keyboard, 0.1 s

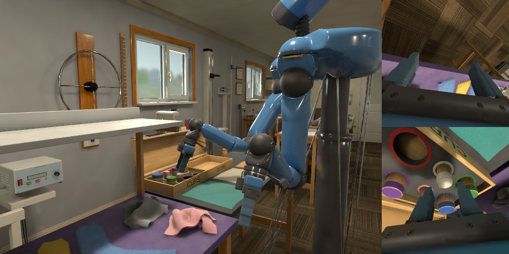R -53 343 1216, -35 93 -9, 24 0 -97, 44. L 149 347 684, -28 91 -32, -18 -37 -91, 94. Base. Camera 441, 0 12 99, 100 1 0

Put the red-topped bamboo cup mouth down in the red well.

R> d2 r2 w4 e1 z28
